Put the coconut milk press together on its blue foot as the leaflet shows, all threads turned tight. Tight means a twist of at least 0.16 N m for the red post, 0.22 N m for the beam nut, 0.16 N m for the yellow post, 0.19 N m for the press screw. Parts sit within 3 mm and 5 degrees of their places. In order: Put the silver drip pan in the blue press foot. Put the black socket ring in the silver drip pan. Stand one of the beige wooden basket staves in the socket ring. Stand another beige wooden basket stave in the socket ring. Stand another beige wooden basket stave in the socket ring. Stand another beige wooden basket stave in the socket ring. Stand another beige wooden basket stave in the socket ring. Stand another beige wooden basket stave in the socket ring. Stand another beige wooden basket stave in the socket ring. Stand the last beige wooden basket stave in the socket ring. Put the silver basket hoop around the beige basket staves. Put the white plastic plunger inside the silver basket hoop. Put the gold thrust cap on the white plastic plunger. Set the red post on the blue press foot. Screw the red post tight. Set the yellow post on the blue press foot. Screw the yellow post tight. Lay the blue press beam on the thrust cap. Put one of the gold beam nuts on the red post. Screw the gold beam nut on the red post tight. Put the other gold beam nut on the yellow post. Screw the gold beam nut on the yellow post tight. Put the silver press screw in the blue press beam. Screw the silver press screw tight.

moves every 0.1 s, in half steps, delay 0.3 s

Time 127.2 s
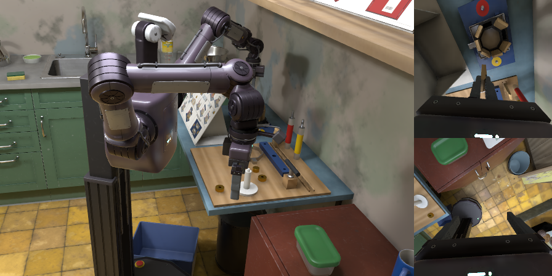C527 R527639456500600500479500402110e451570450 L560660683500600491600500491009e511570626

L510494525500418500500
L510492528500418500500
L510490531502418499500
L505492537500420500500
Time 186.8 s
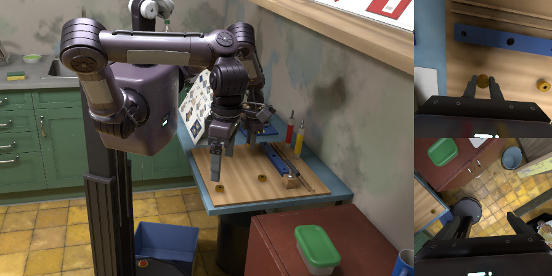C527 R515622447500600500470500405110e439552450 L556696614500600500530500405027e531573568

hold
L497498500
hold
R499502501 L499502501
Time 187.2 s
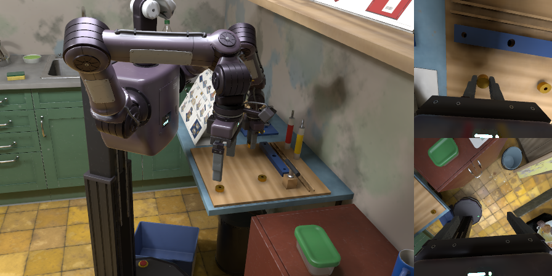C527 R516622448500600500470500405110e440552450 L557696614500600500530500405027e531573568

R499514501e507514501 L499514501e500516500
R497526503e506528503 L499526501e500530500
R497530503e506532503 L499530501e500534500
R499520501e507522501 L499520501e500522500
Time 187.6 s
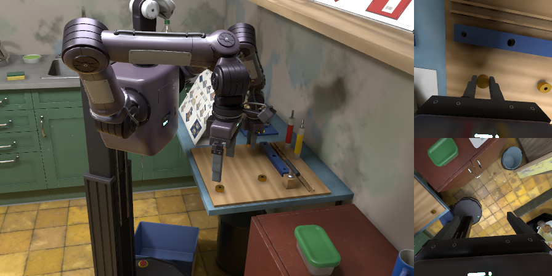C527 R516622448500600500470500405110e440553450 L557697614500600500530500405027e531573568

hold
hold
hold
hold
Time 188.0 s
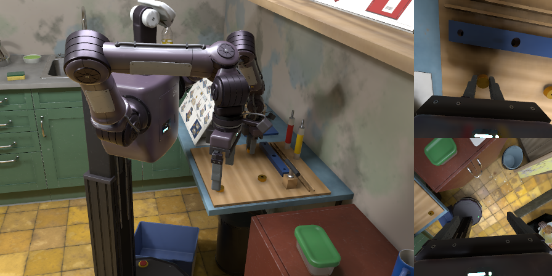C527 R516628448500600500470500405110e440559450 L557702614500600500530500405027e531579568

hold
L503478520
L507456544
L513448578
L517450605500498500500
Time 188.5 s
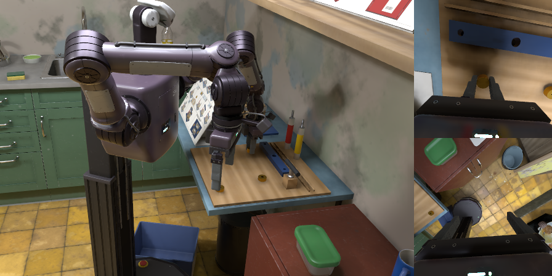C527 R516628448500600500470500405110e440559450 L557702614500600500530500405027e531579568

L520454619
L519456623500498500500e520492588
L515460624500498500500e517494593
L509462624500498500500e513500595
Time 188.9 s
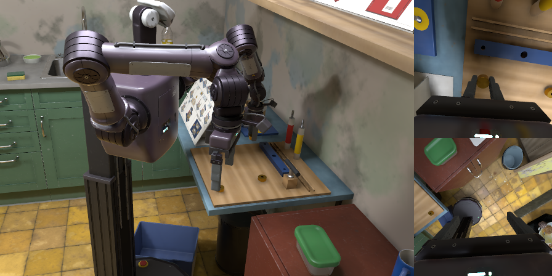C527 R516628447500600500470500405110e440559450 L560692630500600500531500405027e533575578

L508462626501498499500
L509462622501498499500
L512460622
L510460620500498500500
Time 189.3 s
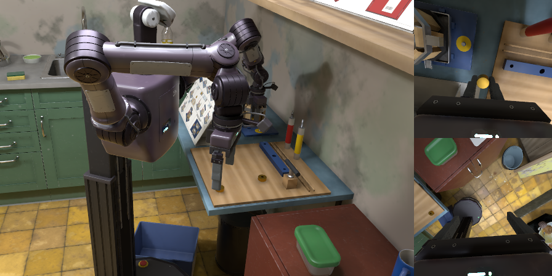C527 R516628448500600500470500405110e440559450 L564683658500600500532500405027e537574598

L509464613
L509474599
L506490568
L503502534
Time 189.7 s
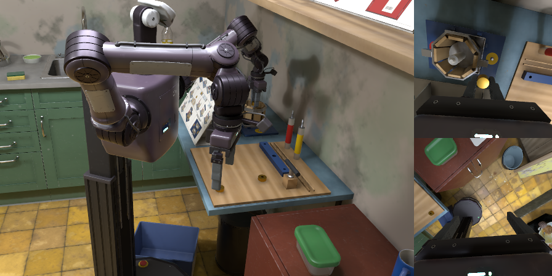C527 R516628448500600500470500405110e440559450 L566674685500600500534500406027e535576621

L501504513
L500502503
hold
L497498500
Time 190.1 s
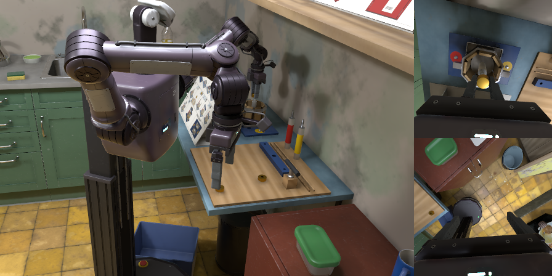C527 R516628448500600500470500405110e440559450 L568672702500600499534499406027e531580636

hold
hold
hold
hold
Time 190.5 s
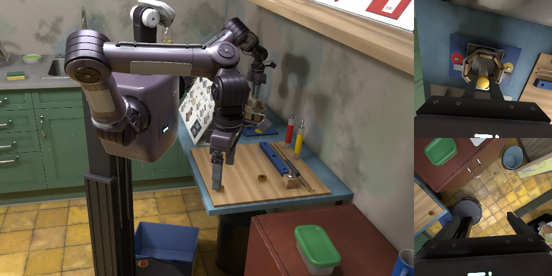C527 R516628448500600500470500405110e440559450 L568673702500600500534500406027e531581637

hold
hold
hold
hold
hold
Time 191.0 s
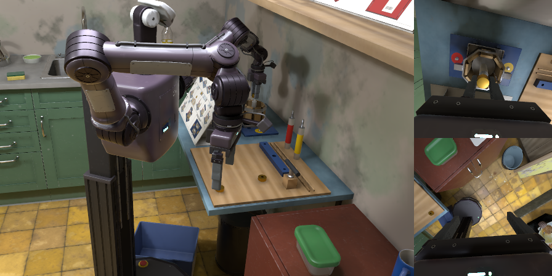C527 R516628448500600500470500405110e440559450 L568673702500600500534500406027e531581637

L496496496
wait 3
L500502497
L503506497
L501508496
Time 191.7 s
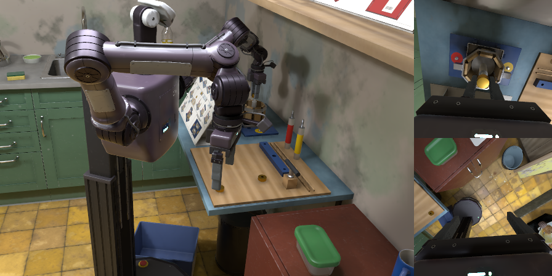C527 R516628448500600500470500405110e440559450 L568673702500600500534500406027e531581636

L500508497
L496510499
L496512499
L497512500
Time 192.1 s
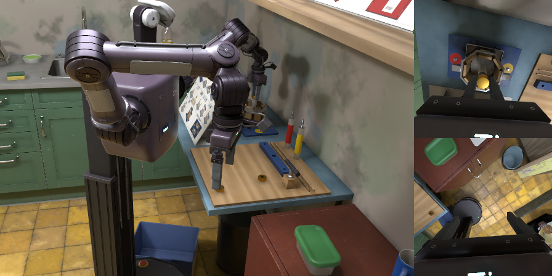C527 R516628448500600500470500405110e440559450 L569675702500600500534500406027e532582636

L499512499
L497508497
hold
hold
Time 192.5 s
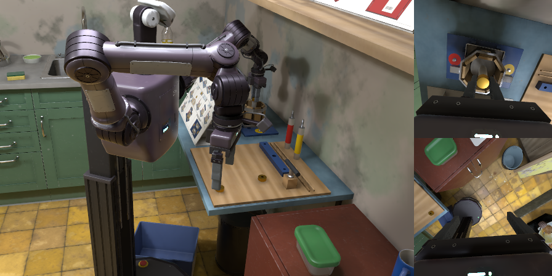C527 R516628448500600500470500405110e440559450 L569678702500600500534500406027e533583637

L497496500
L497496503
hold
hold
hold
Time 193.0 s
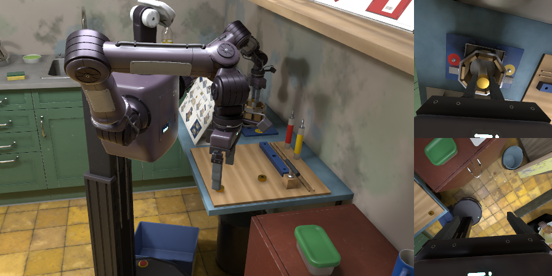C527 R516628448500600500470500405110e440559450 L569679702500600500534500406027e533584637

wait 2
L499498501
L499498504
hold
L499498501
